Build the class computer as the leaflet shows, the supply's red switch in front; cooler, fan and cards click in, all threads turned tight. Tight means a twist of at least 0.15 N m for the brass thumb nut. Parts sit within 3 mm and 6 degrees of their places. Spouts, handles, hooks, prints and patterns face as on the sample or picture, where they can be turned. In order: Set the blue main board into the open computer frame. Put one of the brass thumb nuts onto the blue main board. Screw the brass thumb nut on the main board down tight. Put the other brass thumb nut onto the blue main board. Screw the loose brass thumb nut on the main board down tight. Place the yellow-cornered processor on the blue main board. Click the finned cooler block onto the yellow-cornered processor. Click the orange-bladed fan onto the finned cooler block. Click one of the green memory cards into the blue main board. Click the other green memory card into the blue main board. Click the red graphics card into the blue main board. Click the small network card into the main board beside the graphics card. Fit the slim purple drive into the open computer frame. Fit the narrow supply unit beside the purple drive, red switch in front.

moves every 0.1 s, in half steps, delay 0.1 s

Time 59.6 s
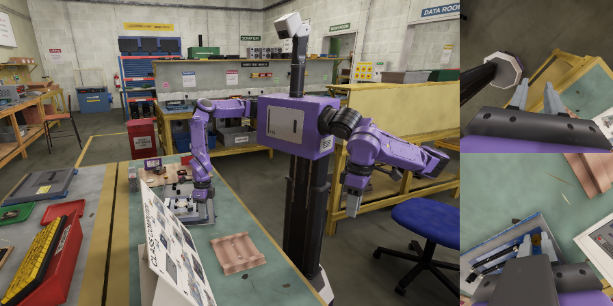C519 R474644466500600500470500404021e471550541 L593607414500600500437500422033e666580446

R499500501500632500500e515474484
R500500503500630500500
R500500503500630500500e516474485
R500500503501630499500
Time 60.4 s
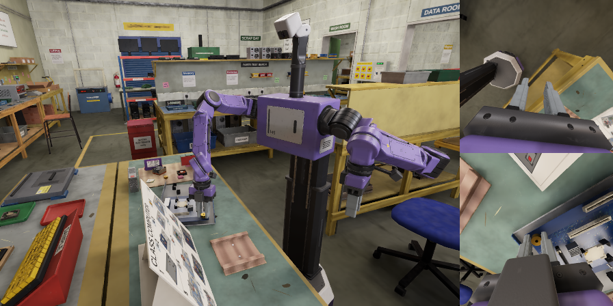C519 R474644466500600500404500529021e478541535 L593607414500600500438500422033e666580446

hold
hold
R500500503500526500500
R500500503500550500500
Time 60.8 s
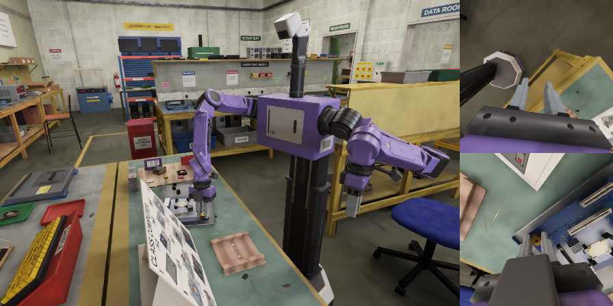C519 R474644466500600500406500534021e478540535 L593607414500600500438500422033e666580446

R500500503500566500500e512488492
R500500503500566500500
R501500501500548500500
hold
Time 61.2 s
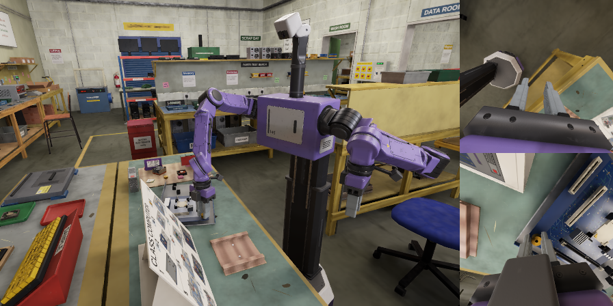C519 R474644466500600500423500564021e480538533 L593607414500600500438500422033e666580446

hold
hold
R501500501501502499510
R500500503500502500508
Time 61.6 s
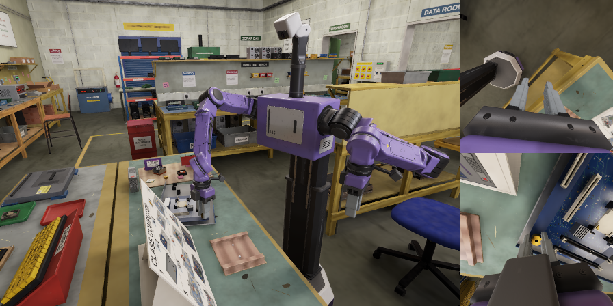C519 R474644466500600500430500571021e481538533 L593607414500600500437500422033e666580446

R499500501500502500500
hold
R500496500
R501484499
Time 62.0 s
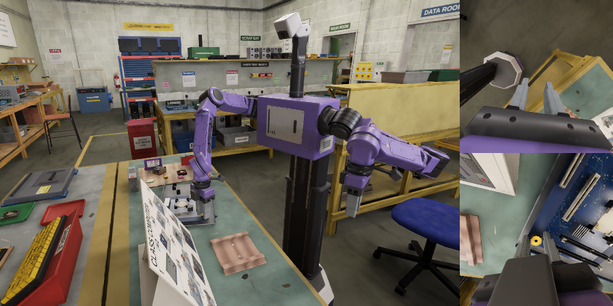C519 R474644466500600500430500572029e481538533 L593607414500600500437500422033e666580446

R500470503
R494460514500494500500
R481458530500486500500
R461470562500472500500e464472559
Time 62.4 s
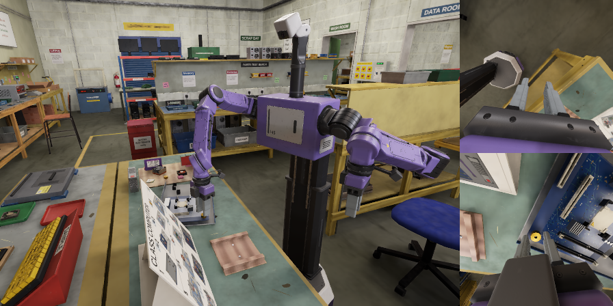C519 R474639467500600500430500571029e481534534 L593607414500600500437500422033e666580446

R442484590500460500503e449478584
R427494617501450499500e441484605
R420496629501442499500e443490616
R418498636501440499500e447498626
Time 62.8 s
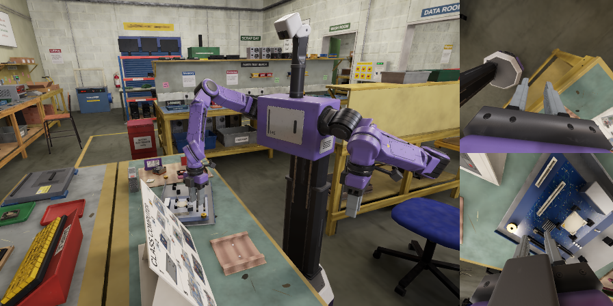C519 R464635481500600500416500554032e473530548 L593607414500600500438500422033e666580446

R416498637500438500500e456506631
R415498639501438501500e466512636
R414498637501438501500e477520636
R415500639503440500500e488528632
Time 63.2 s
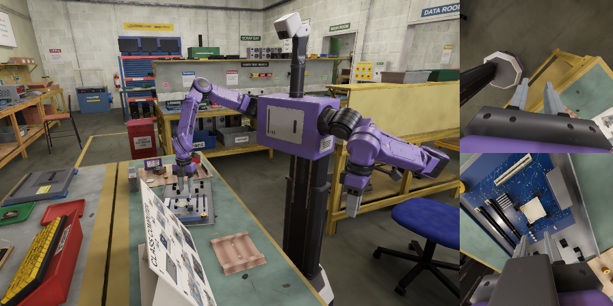C519 R449635505500600499402500518032e464530572 L593607414500600500437500422033e666580446

R412500639503440500500e498534629
R415500639503438500500
R415498639501438501500
R415498639501438501500
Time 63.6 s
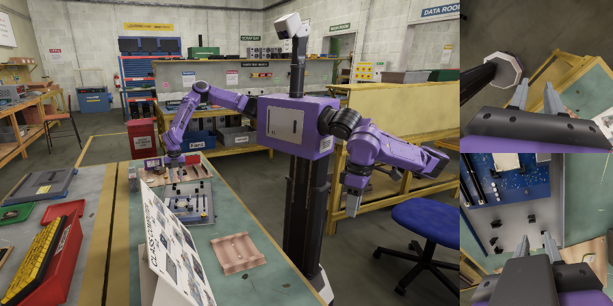C519 R433634530500600500402500480032e463536596 L593607414500600500438500422033e666580446

R414498637501440501500e524546592
R423498623503446500500e522544572
R434502606503454500500
R454514574503468500500
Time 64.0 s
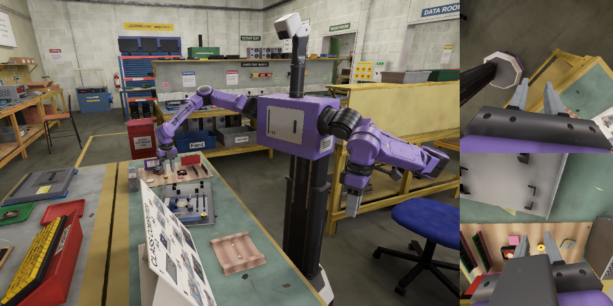C519 R418634554500600499416500445032e467544613 L593607414500600500438500422033e666580446

R471528545501482501500
R488536519501492501500
R495538507
R499526501
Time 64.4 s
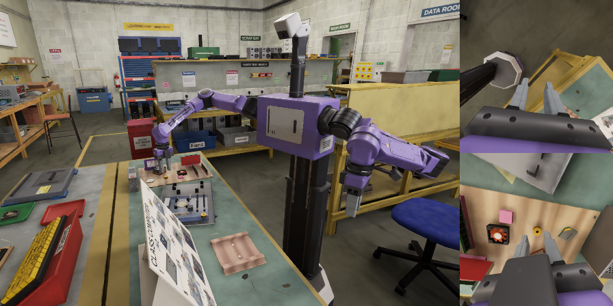C519 R412638564500600500426500433032e468547616 L593607414500600500438500422033e666580446

R499512501500500500500
R500502500
hold
hold
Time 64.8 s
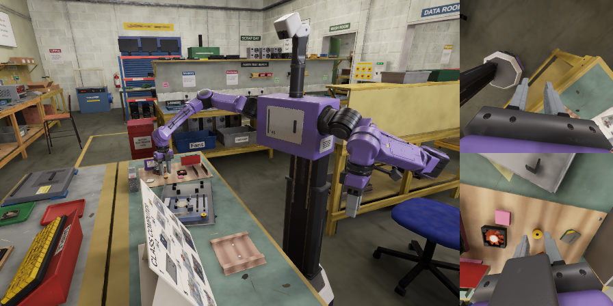C519 R412641564500600500426500433032e467548615 L593607414500600500437500422033e666580446

hold
R499512496
R499524496
R499532496
R500530497
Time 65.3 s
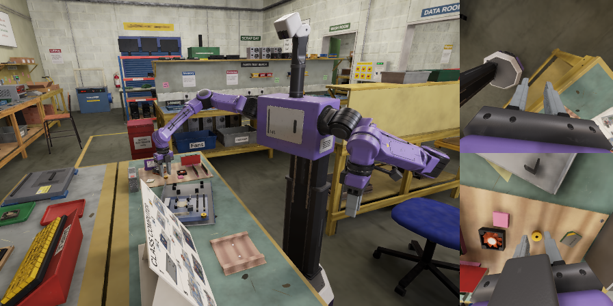C519 R412644564500600500426500432032e466548613 L593607414500600500437500422033e666580446

R500520497
R500510500500500500468
R500502500
hold
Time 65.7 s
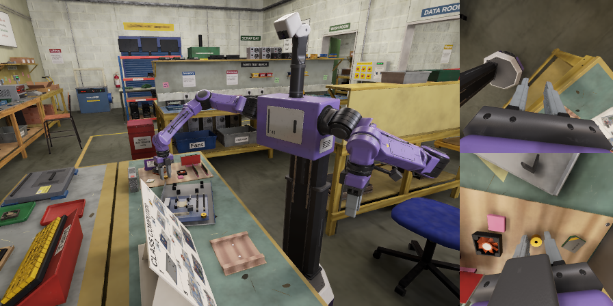C519 R412647563500600500426500433020e465548611 L593607414500600500437500422033e666580446

hold
R500498500
R500486500
R501472499500498500500
R505454488500490500500
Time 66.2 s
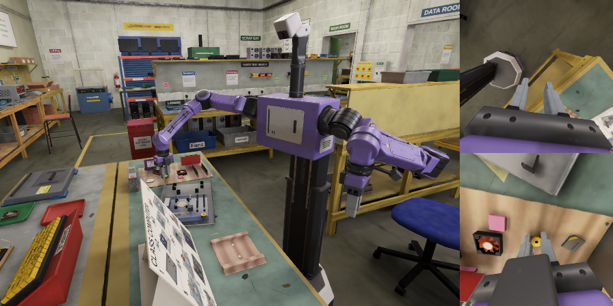C519 R412646563500600500426500433020e465548611 L593607414500600500438500422033e666580446

R514442471500476500500
R530450438500452500500
R543464407500428500500e490484471
R554478381500406500500e481486449
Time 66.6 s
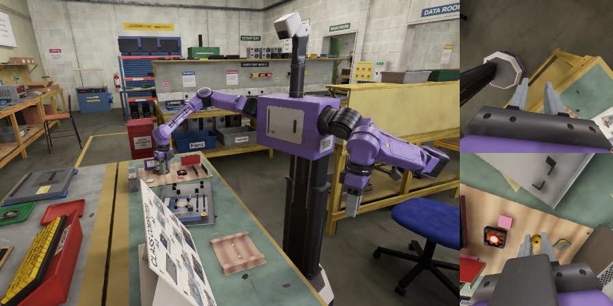C519 R415637556500600500441500419020e466545613 L593607414500600500438500422033e666580446

R560482370500396500500e478486434
R565484363500392500500e477486421
R567482362499390499500e479490414
R564482364499392499500
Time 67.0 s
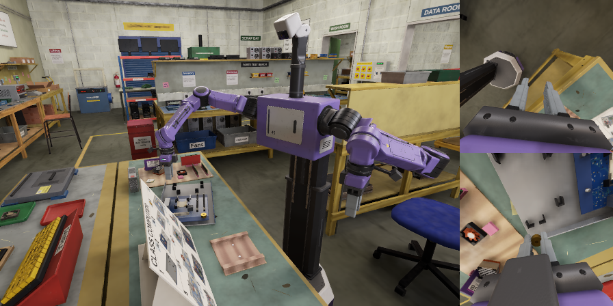C519 R426634533500600501502501400020e463543601 L593607414500600500438500422033e666580446

R562484371499396499500
R552490391499412499500
R541498414497432500500
R524520446499458501500
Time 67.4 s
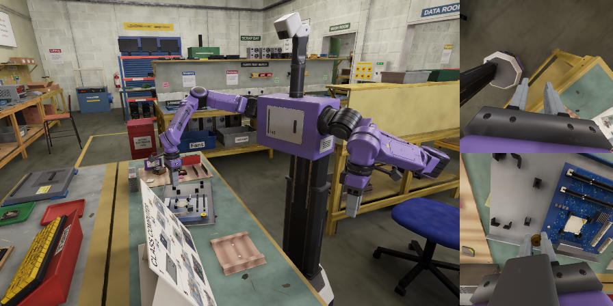C519 R437631511500600501560500420020e460541585 L593607414500600500437500422033e666580446

R511542474499478501500
R503550492
R499542499e496526493
R499526501
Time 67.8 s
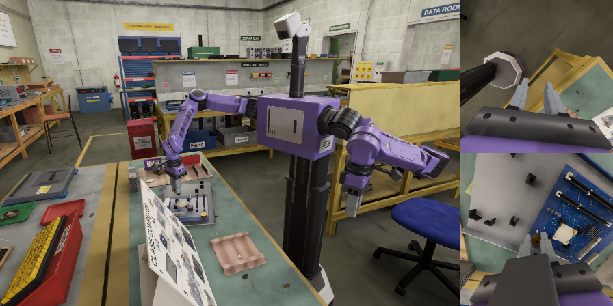C519 R439638506500600500571500429020e460544578 L593607414500600500437500422033e666580446

hold
hold
hold
R501504499500498500500
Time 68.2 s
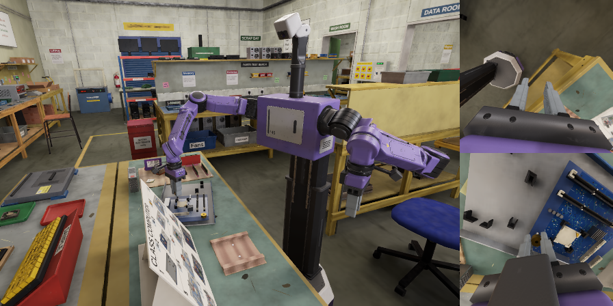C519 R439640506500600500570500429020e459547577 L593607414500600500438500422033e666580446

R501510499500494500500
R501512499500484500500
R500508500500474500500
R500506500500466500500
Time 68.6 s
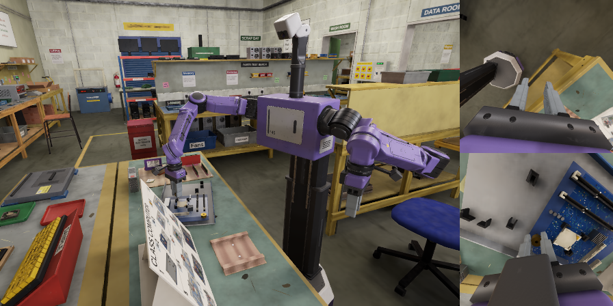C519 R439642505500600500575500434020e459547577 L593607414500600500438500422033e666580446

R500504500500464500500
R500504500500464500500
R500504500500464500500
R500506500500464500500
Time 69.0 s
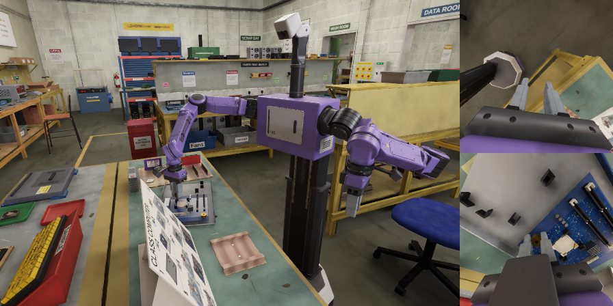C519 R439643505500600500588500452020e459549577 L593607414500600500438500422033e666580446

R500506500500466500500
R500504500500470500500
hold
R500504500500520500500e499506499
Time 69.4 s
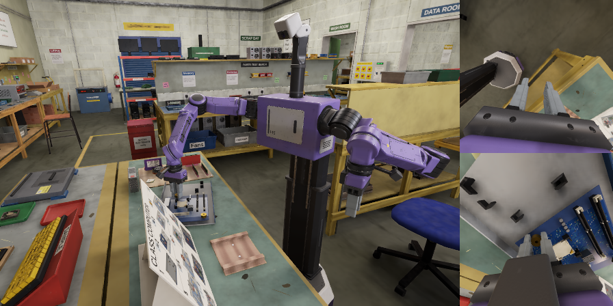C519 R439643505500600500594500467020e459550577 L593607414500600500437500422033e666580446

R500506500500570500500
R500506500500610500500
R500504500500626500500
R500504500500630500500e504480486
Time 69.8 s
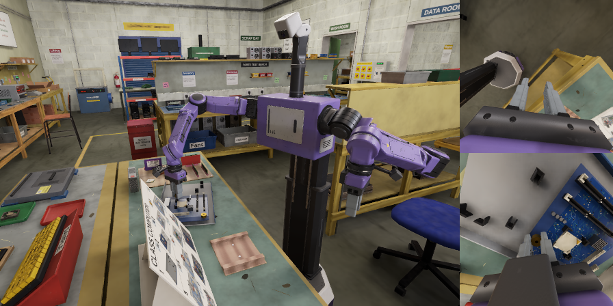C519 R439644505500600500572500430020e459549576 L593607414500600500437500422033e666580446

R500504500500630500500
R500504500500630500500
R500504500500630500500
R500504500500630500500e508476479
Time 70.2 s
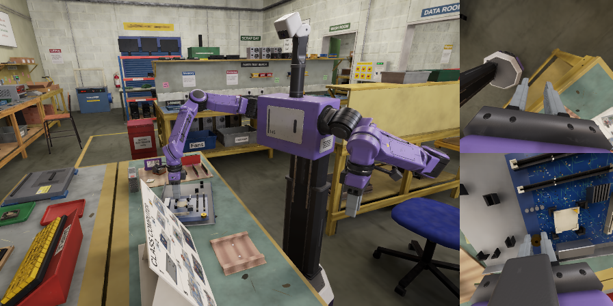C519 R439644505500600500500500400020e460544574 L593607414500600500437500422033e666580446

R500504500500630500500
R500504500500630500500
R500504500500630500500
R500504500500630500500e511476471
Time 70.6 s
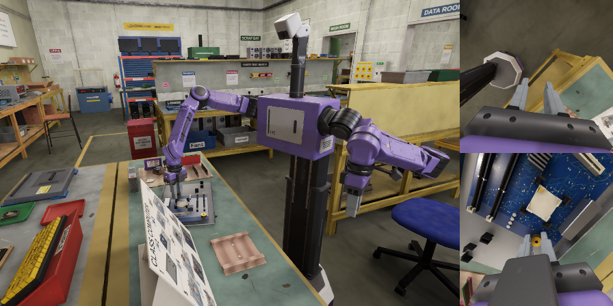C519 R439644505500600500428500431020e462539569 L593607414500600500438500422033e666580446

R500504500500630500500
R500504500500630500500
R500504500500630500500
R500504500500630500500
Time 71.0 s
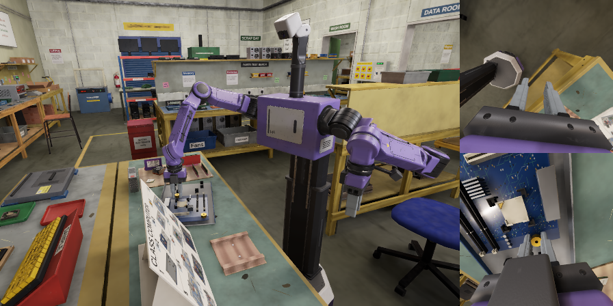C519 R440644505500600500400500504020e464534564 L593607414500600500437500422033e666580446

R500504500500630500500e520478463
R500504500500630500500
R500504500500630500500
R500504500500630500500
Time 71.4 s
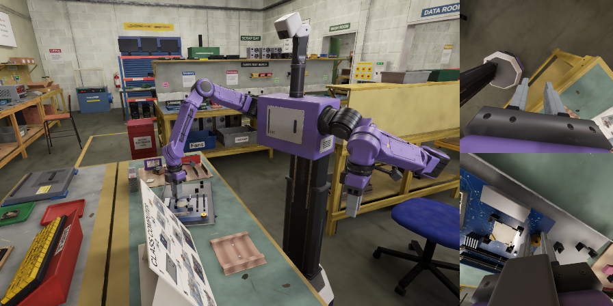C519 R440644505500600500434500575020e468529557 L593607414500600500437500422033e666580446

R500504500500632500500
R500504500500630500500e526490460
R500504500500630500500
R500504500500630500500
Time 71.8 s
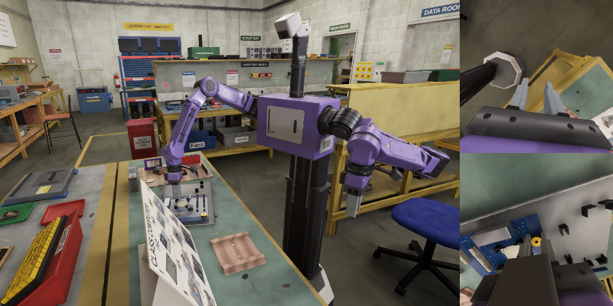C519 R440644505500600500509500600020e474526550 L593607414500600500438500422033e666580446

R500504500500630500500
R500504500500630500500
R500504500500622500500
R500504500500586500500
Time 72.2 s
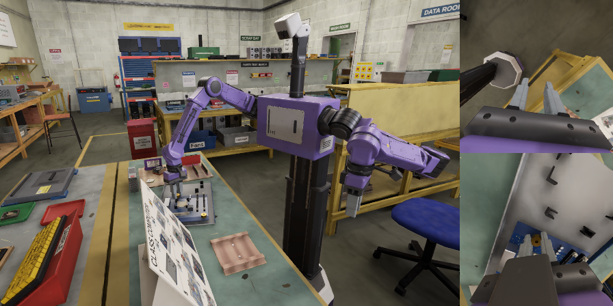C519 R440644505500600500578500562020e479525543 L593607414500600500438500422033e666580446

hold
hold
hold
hold
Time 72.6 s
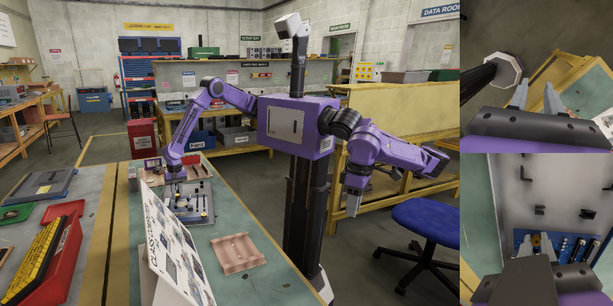C519 R440644505500600500592500539020e482525539 L593607414500600500437500422033e666580446

R500504500500454500510e485502516
R500504500500408500509
R500502500500376500500
R499500501500370500500
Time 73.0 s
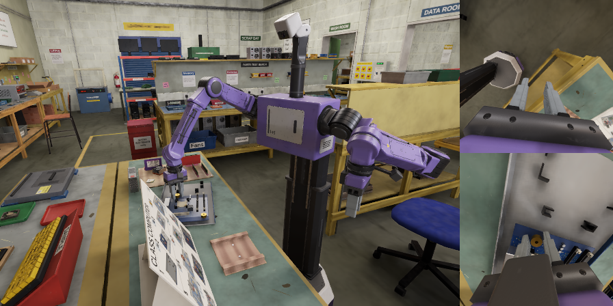C519 R440644505500600500573500568029e480525541 L593607414500600500437500422033e666580446

R501498501500368500500e467508544
R500500500500368500500
R500500500500368500500
R500500500500368500500
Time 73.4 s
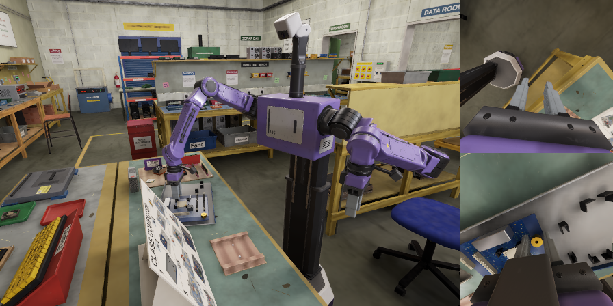C519 R440644505500600500499500600029e474526549 L593607414500600500437500422033e666580446

R500500500500368500500
R500500500500368500500e471522545
R500500500500368500500
R499500501500370500500
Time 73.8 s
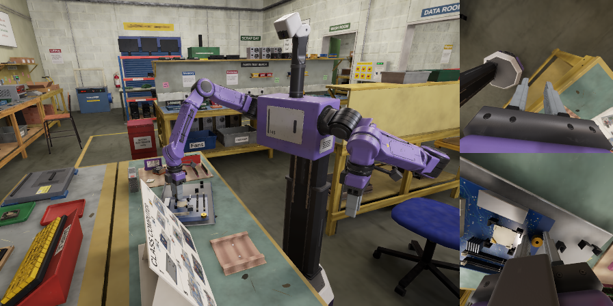C519 R440644505500600500425500566029e469529556 L593607414500600500437500422033e666580446

R499500501500370500500
R500500500500368500500e478530539
R500500500500368500500
R500500500500368500500
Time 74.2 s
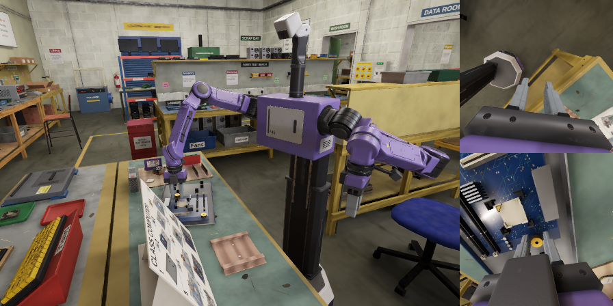C519 R440644505500600500401500489029e465534563 L593607414500600500437500422033e666580446

R500500500500368500500e486530532
R500500500500368500500
R500500500500368500500
R500500500500368500500e490530528
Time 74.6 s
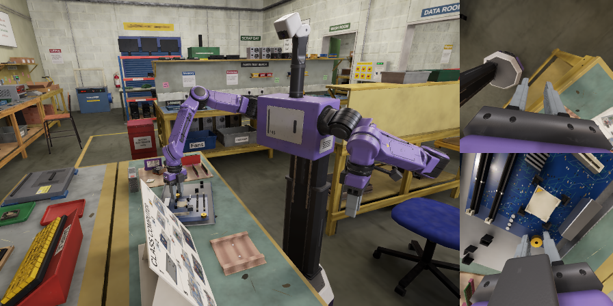C519 R439644505500600500441500419029e462540569 L593607414500600500438500422033e666580446

R500500500500368500500
R500500500500368500500
R500500500500368500500
R500500500500368500500e495526521
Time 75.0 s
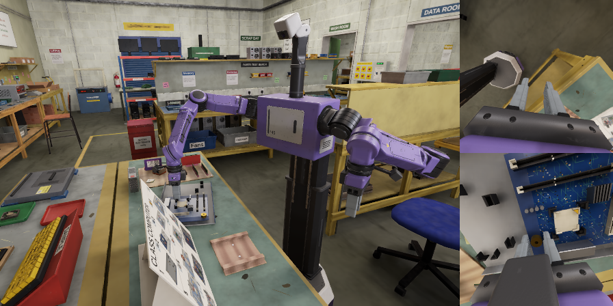C519 R439644505500600500520500402029e460545573 L593607414500600500438500422033e666580446

R501502501500368500500
R500500500500368500500
R499500501499368499500e496526517
R500500500499374499500
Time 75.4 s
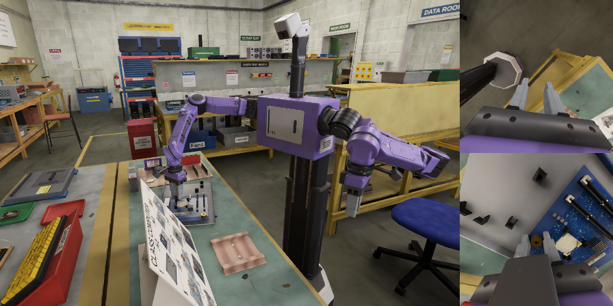C519 R440644505500600500586500449029e459549576 L593607414500600500437500422033e666580446

R500500500500414500500
R500500500500458500500
R500500500500488500500
R500500500
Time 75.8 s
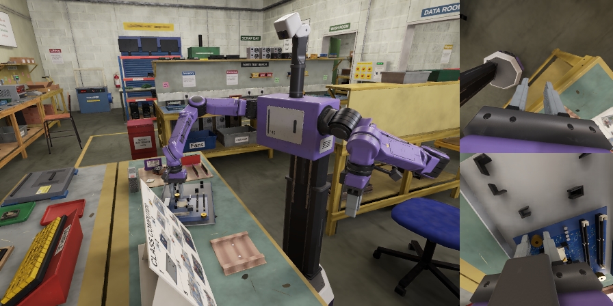C519 R439644505500600500600500495029e459552578 L593607414500600500438500422033e666580446

hold
R500500500500508500490
R500500500500546500500
R500500500500590500500e502488496
R500500500500622500500
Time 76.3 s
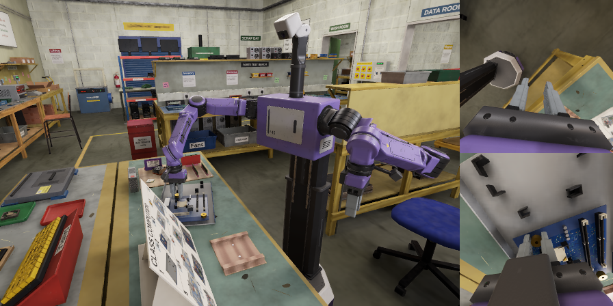C519 R440644505500600500599500487021e459552578 L593607414500600500438500422033e666580446

R500500500500632500500
R500500500500632500497
R500500500500632500500e504478486
R500500500500632500500
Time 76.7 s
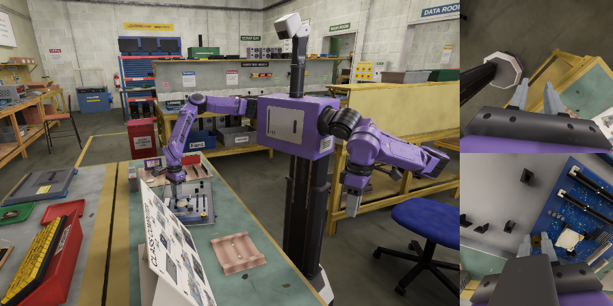C519 R439644505500600500561500421021e459548575 L593607414500600500438500422033e666580446

R500500500500632500500
R500500500500632500500e507474481
R500500500500632500500
R500500500500632500500
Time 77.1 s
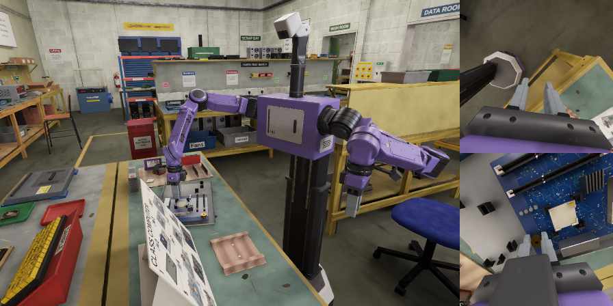C519 R439644505500600500482500402021e460543572 L593607414500600500437500422033e666580446

R500500500500634500500e511472474
R500500500500634500500
R500500500500632500500
R500500500500632500500e516472470
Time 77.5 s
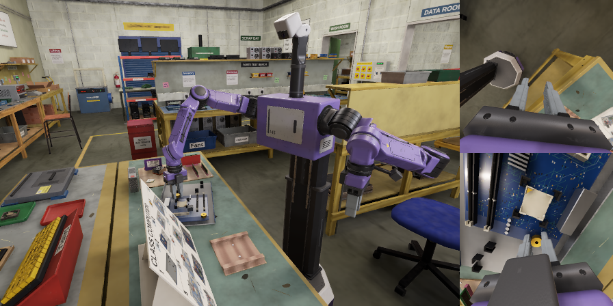C519 R439644505500600500415500447021e462538568 L593607414500600500438500422033e666580446

R500500500500632500500
R500500500500632500500
R500498500500632500500
R500498500500632500500e522476461
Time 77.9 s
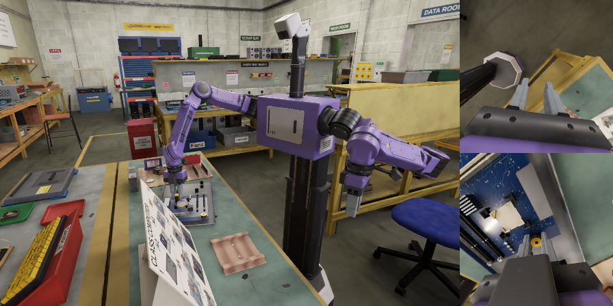C519 R439644505500600500404500527021e466533562 L593607414500600500438500422033e666580446

R500498500500632500500
R500498500500632500500
R500498500500632500500
R500498500500632500500
